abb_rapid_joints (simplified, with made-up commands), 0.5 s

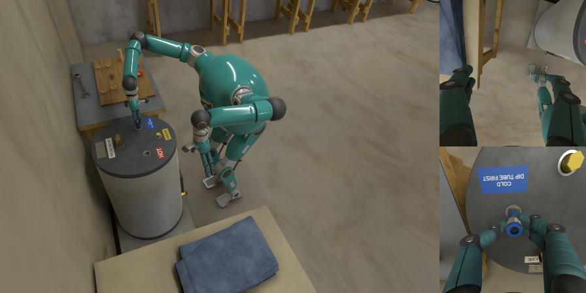R joints 128 62 -101 102 105 -72 -18, 516 -146 863, 1 0 -100, 17 99 0, 15, tips 0 -16 145, 12 16 146, -12 16 146. L joints 28 126 6 99 -55 90 -71, 424 428 1029, 0 0 -100, 0 -100 0, 126, tips 0 75 145, 12 -74 147, -12 -74 147. Torso joints 379. Base. Camera 819 1160 2001, -38 -57 -73, -85 52 3
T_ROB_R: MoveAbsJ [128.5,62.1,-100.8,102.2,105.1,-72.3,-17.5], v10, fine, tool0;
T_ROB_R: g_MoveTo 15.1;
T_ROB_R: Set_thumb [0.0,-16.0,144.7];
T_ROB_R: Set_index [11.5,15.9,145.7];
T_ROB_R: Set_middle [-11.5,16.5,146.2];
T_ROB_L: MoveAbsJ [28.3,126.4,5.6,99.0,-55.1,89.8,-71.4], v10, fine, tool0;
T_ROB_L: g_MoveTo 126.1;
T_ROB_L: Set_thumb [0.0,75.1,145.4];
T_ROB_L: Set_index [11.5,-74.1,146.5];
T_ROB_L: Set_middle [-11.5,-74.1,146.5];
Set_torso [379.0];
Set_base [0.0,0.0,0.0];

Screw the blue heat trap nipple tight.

T_ROB_R: MoveAbsJ [132.4,61.3,-106.3,102.3,107.6,-69.0,48.6], v50, fine, tool0;
T_ROB_R: g_MoveTo 0.3;
T_ROB_R: Set_thumb [0.0,9.5,132.0];
T_ROB_R: Set_index [11.5,-2.8,138.0];
T_ROB_R: Set_middle [-11.5,-3.4,137.4];
T_ROB_L: MoveAbsJ [28.3,126.3,5.6,99.0,-55.1,89.8,-71.4], v10, fine, tool0;
Set_base [0.1,0.1,0.0];
